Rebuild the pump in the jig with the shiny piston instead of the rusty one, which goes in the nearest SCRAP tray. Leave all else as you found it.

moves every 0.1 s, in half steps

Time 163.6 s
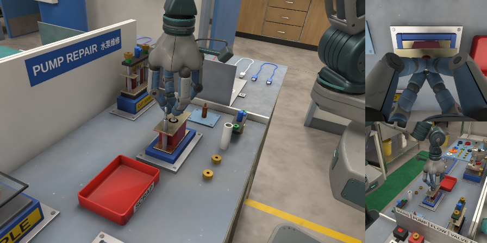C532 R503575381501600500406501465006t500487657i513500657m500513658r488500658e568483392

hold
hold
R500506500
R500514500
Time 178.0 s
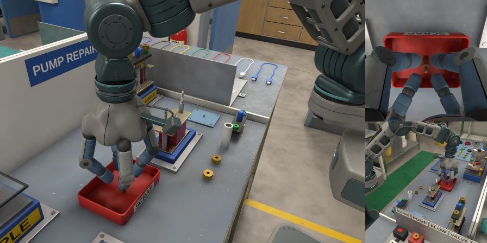C532 R480590343500600500406500465030t500475657i524500658m500525657r475500657e544500367

Ri503500500
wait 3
R500496500
R500482500
R501464502
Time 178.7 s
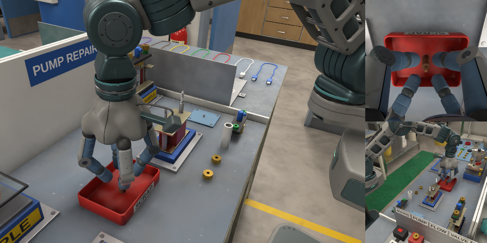C532 R480589343500600500406500465031t500475657i525500658m500525657r475500657e544500367

R505438503
R512418509e525474515
R533414525e542464529
R557428543
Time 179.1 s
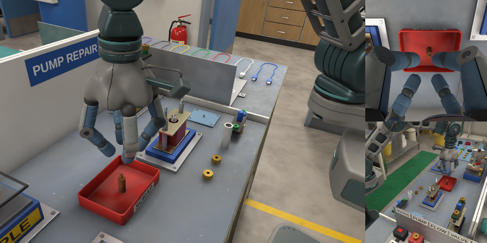C532 R484574346500600500406500465031t500475657i525500658m500525657r475500657e550494370

R576456558
R587480565
R590496568
R592500568
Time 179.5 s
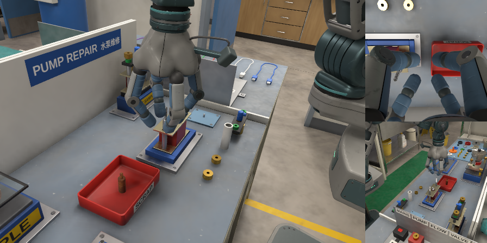C532 R501568359499600500406499465031t500475657i525500658m500525657r475500657e567484382

R592500568
R590500568
R590502568
R589504565
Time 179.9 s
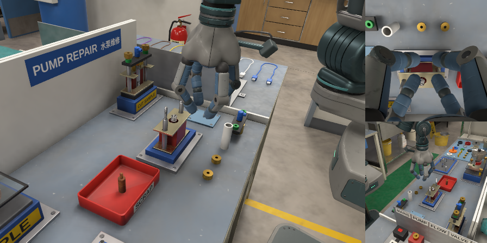C532 R520568373499600500406499465031t500475657i525500658m500525657r475500657e585478394

R580512559
R566522549
R544534531
R523542516
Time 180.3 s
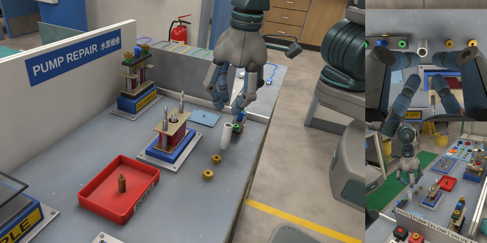C532 R534572383499600500406499465031t500475657i525500658m500525657r475500657e598476400

R509536506
R501524502
R500512500
hold
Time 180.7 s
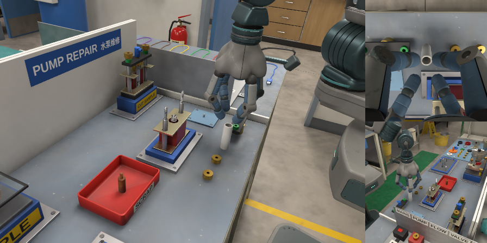C532 R535578384500600500406500465031t500475657i525500658m500525657r475500657e596477400

hold
hold
R500510500
R500524500
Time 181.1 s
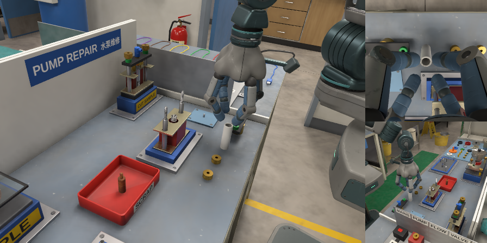C532 R535580384500600500406500465031t500475657i525500658m500525657r475500657e595477400

R500532500
R500534500
R500528500
R500520500
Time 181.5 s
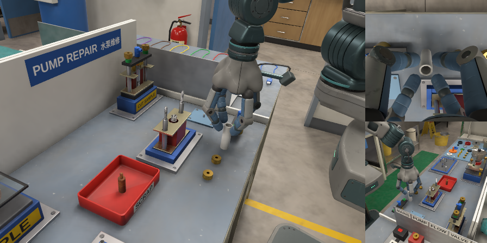C532 R535586384500600500406500465031t500475657i525500658m500525657r475500657e591477399

hold
hold
hold
Rt500504500i495500500m500496500r505500500
hold
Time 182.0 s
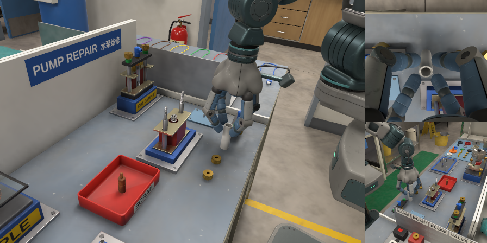C532 R535587384500600500406500465027t500477657i523500658m500524657r477500657e590477398

Rt500504500i495500500m500495500r505500500
Rt500504500i495500500m500495500r505500500
Rt500504500i495500500m500495500r505500500
Rt500504500i495500500m500495500r505500500
Rt500499500i499500500m500499500r501500500
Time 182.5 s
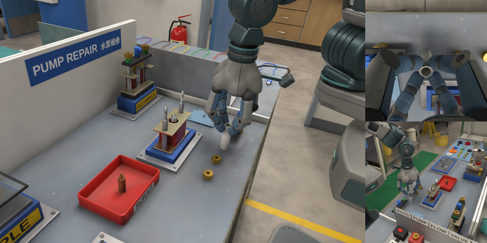C532 R535587384500600500406500465018t500481658i518500658m500518658r482500658e590477398

Rt500505497i491500495m500492496r509500495
Rt500510495i483500491m500485492r516500491
Rt500514493i478500487m500480488r521500487
R500492500t500512494
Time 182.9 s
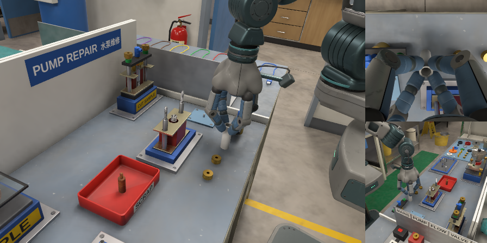C532 R535587384500600500406500465015t500483656i517500657m500517657r483500657e590477398

R500478500r520500489
R496454501
R492428500
R478412499
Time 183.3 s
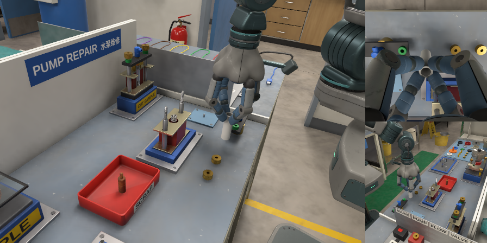C532 R534577384500600500406500465014t500483656i517500657m500516657r483500657e595477400

R460408496
R436424492
R414452489
R405478491
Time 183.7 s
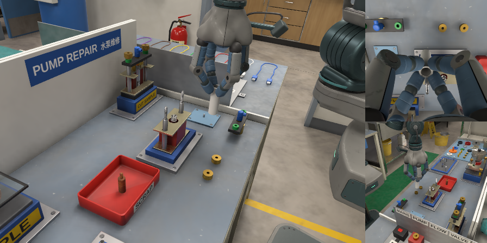C532 R522562383500600500406500465014t500483656i517500657m500516657r483500657e590477397

R407494491
R422500491
R438502493
R458506496
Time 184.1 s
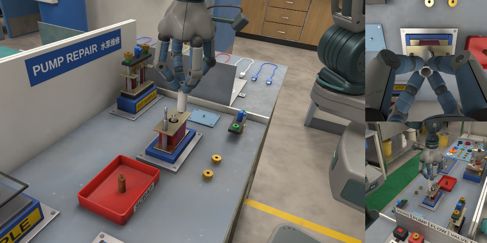C532 R505561381501600500406501465014t500483656i517500657m500516657r483500657e575481393

R480512499
R494512499
R500506500
hold
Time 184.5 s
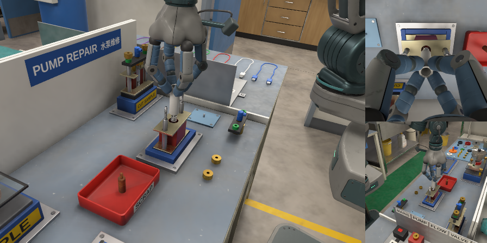C532 R503563381500600500406500465014t500483656i517500657m500516657r483500657e572482392

hold
hold
hold
R500504500498502500500
R500510500
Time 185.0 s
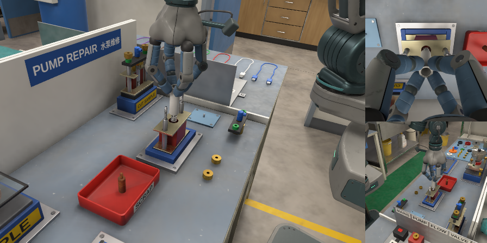C532 R503563381500600499406500465014t500483656i517500657m500516657r483500657e572482392

R500516500
R500516500
R500512500
hold
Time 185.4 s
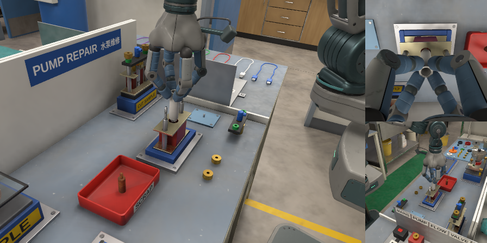C532 R503566381500600499406500465014t500483656i517500657m500516657r483500657e571482392

R500502500
hold
hold
R500506500
R502514500
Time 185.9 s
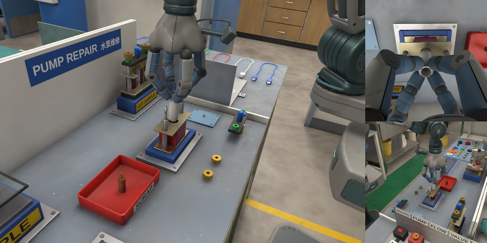C532 R502567381500600499406500465014t500483656i517500657m500516657r483500657e571482392

R502516500
R500512500
hold
hold
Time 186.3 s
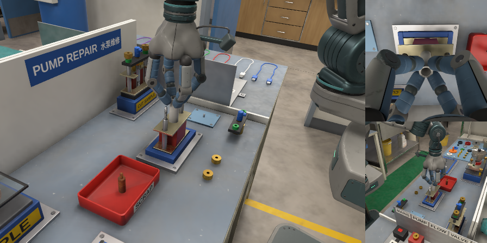C532 R503569381500600499406500465014t500483656i517500657m500516657r483500657e570483392

hold
R500508500
R500518500
R500530502
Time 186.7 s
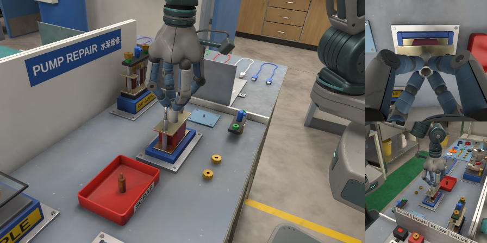C532 R502572381500600499406500465014t500483656i517500657m500516657r483500657e570483392

R501536502
R500534500
R500528500
R500520500
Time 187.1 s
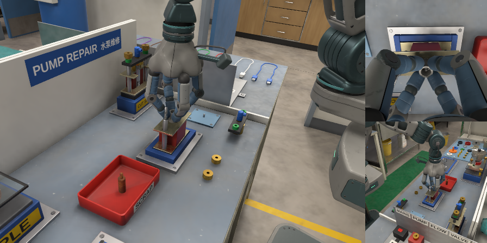C532 R503579381500600499406500465014t500483656i517500657m500516657r483500657e568484392

R500512500
R500506500
hold
R500500500
hold
Rt500509495i484499491m500486492r515499492
Rt500503499i494500498m500495498r505500498
Rt500499500i501500500m500501500r499500500
Rt500497500i503500500m500503500r497500500
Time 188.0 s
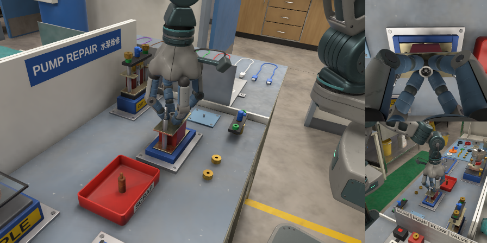C532 R503580381500600499406500465018t500481657i518500658m500518657r482500657e567484392

R500500500t500495500i505500500m500505500r495500500
Rt500482500i519500499m500518500r482500500
Rt500482500i519500499m500519500r481500500
Rt500488501i514500500m500514500r486500500
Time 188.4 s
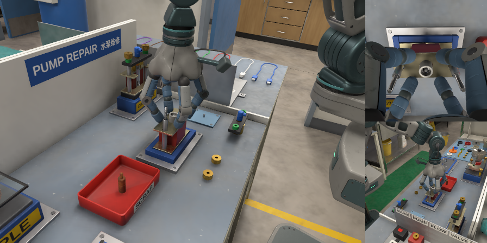C532 R503580381500600499406500465051t500464657i535500657m500535657r465500657e567484392

hold
hold
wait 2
R500496500
R500484500e506500508
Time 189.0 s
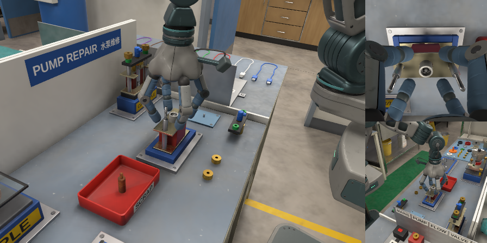C532 R503580381500600499406500465057t500462658i538500658m500538657r461500657e567484392

R500466500
R503440503
R508422502
R537432517500498500500
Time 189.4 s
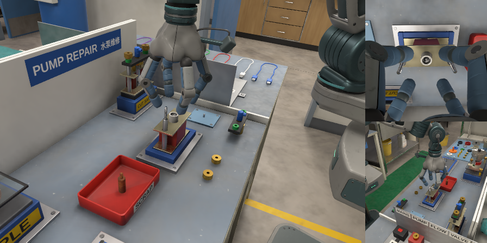C532 R503568381500600499406500465057t500462658i538500658m500538657r461500657e571482393

R567454535
R589478547
R596494546
R598504547
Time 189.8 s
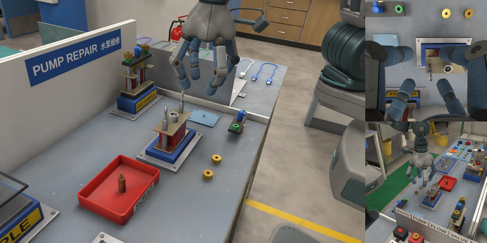C532 R520562390499600499406499465057t500462658i538500658m500538657r461500657e589477400

R597510549
R593524548
R584538544500498498500
R564552532
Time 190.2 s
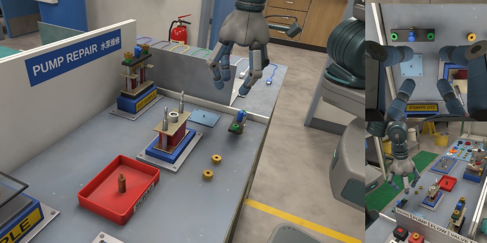C532 R539567400499600499407499464057t500462658i538500658m500538657r461500657e607476405

R544562521
R524560512
R511550507502500499500
R506536501
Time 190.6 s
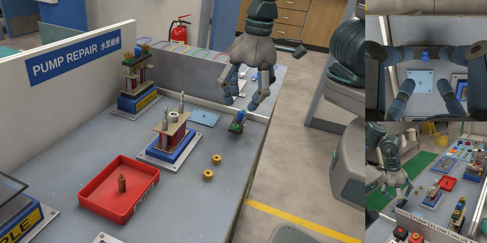C532 R546579403500600500407500464057t500462658i538500658m500538657r461500657e607476406

R500522500
R500510500
R500504500
hold
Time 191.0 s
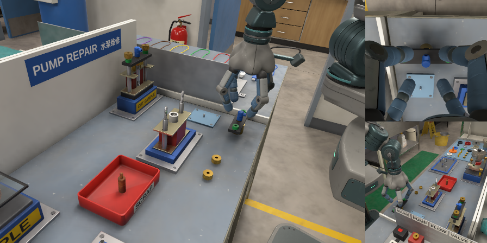C532 R546582403500600500407500464057t500462658i538500658m500538657r461500657e605476406

hold
R500508500
R500520500
R500532500
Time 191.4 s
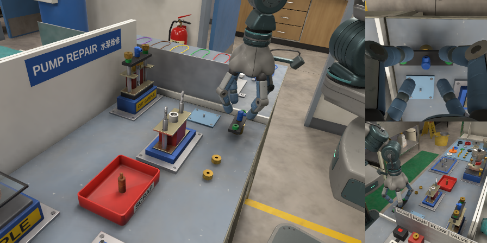C532 R546584403500600500407500464057t500462658i538500658m500538657r461500657e604476406

R500540500
R500538500
R500532500e480508507
R500524500
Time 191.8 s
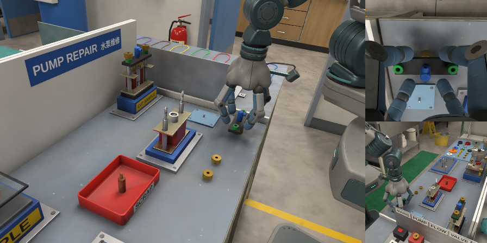C532 R546592403500600500407501464057t500462658i538500658m500538657r461500657e598477406

R501514502
R500506500
R500502500
hold
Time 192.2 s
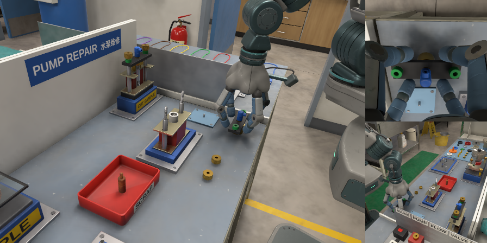C532 R546594403500600500407500464057t500462658i538500658m500538657r461500657e596478407

hold
Rt500506500i495500500m500496500r505500500
hold
Rt500506500i495500500m500496500r505500500
Rt500506500i495500500m500496500r505500500
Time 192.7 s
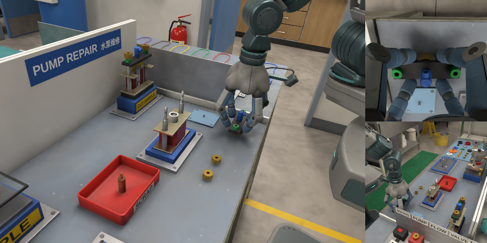C532 R546594403500600500407500464047t500468658i534500658m500534657r466500658e596478407

Rt500501500i495500500m500496501r501500500
Rt500500499i500500499m500496500
Rt500507497i492500497m500493497r509500497
Rt500513495i484500494m500486494r518500494
R500498500t500517494i478500491m500480491r523500491
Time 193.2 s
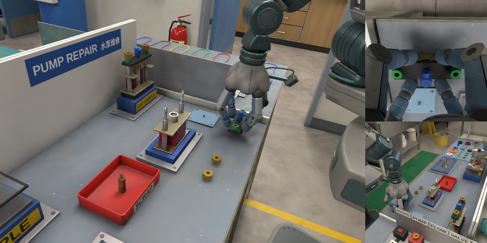C532 R546594403500600500407500464042t500470657i531500657m500532657r468500657e596478407

R500486500
R500470500
R497446497r522500491
R491422496t500514494
